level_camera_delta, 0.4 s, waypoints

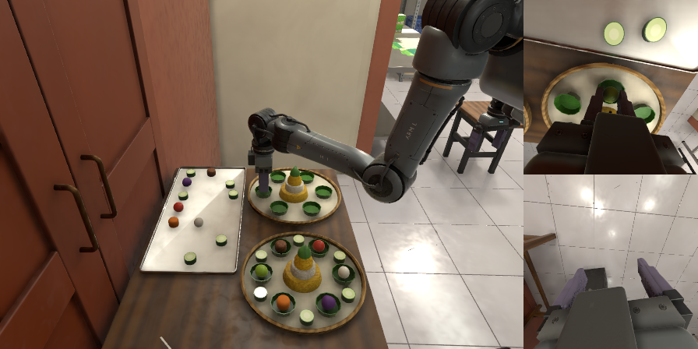R 818 611 1112, 0 100 0, 97 0 24, 94. L 7 615 871, 0 100 0, 1 0 100, 28. Base. Camera 1462, 0 55 83, 100 0 0

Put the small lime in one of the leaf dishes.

R500500500 L500504500500500500515 B500500500
